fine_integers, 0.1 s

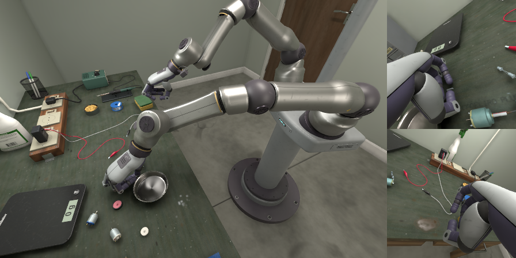R 703 9 98, 14 9 -99, 99 -2 13, 0, tips 18 36 113, 25 67 114, 6 36 98, -11 31 88. L 795 342 -6, 5 2 -100, -83 -56 -5, 0, tips 17 -36 113, 24 -66 114, 6 -36 98, -11 -31 88. Camera 593 657 524, -5 -73 -68, -100 8 0
70291,945,9762,22083,21728,2462,0,1752,3580,11287,2450,6674,11442,550,3640,9825,-1092,3090,8773,79515,34182,-563,-27358,14585,-483,0,1741,-3599,11289,2444,-6604,11427,550,-3624,9845,-1089,-3066,8784

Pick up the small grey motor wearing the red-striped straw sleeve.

70296,946,9761,22083,21728,2463,36,1751,3558,11299,2512,6682,11453,550,3615,9817,-1087,3096,8789,79676,34350,-567,-26979,15147,-581,0,1727,-3522,11289,2423,-6619,11436,550,-3602,9907,-1090,-3067,8981
